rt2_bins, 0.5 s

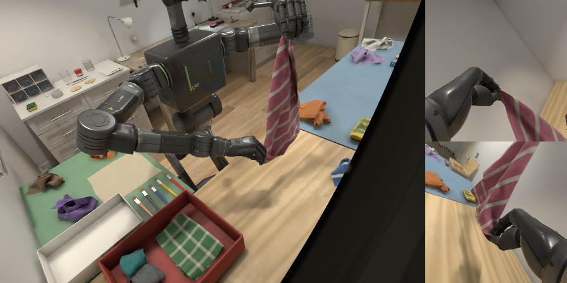R 427 -90 996, 28 38 -88, 53 71 47, 0, tips 15 40 124, 21 55 126, 4 55 126, -13 49 122, -28 51 110. L 435 57 1364, 52 -51 -68, -48 49 -73, 0, tips 14 -43 124, 20 -54 126, 4 -50 126, -12 -47 121, -28 -49 110. Base. Camera 844 -559 1619, -63 44 -64, 67 72 -17

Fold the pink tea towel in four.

0 127 156 114 128 128 118 255 128 128 128 128 128 128 128 128 128 128 128 128 128 128 128 128 114 140 125 126 128 255 128 128 128 128 128 128 128 128 128 128 128 128 128 128 128 128 128 128
